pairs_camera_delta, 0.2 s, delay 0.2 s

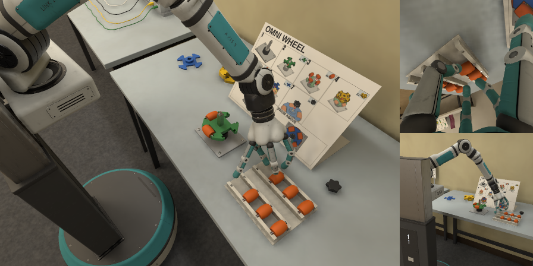R 214 92 747, 28 88 38, 47 22 -85, 40, tips 0 -28 147, 112 -36 130, 16 23 147, -16 23 147, -109 -35 133. Base. Camera 711, -5 -63 -77

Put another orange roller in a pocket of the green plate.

position x=+4 y=+11 z=+4 rotation rx=-0.1 ry=+0.0 rz=-0.2 grip=+1 thumb thumb_x=+0 thumb_y=+0 thumb_z=+0 index index_x=+2 index_y=-1 index_z=-2 middle middle_x=+0 middle_y=+0 middle_z=+0 ring ring_x=+0 ring_y=+0 ring_z=+0 little little_x=-4 little_y=-1 little_z=-4 | base forward=+0 left=+0 turn_left=+0.0
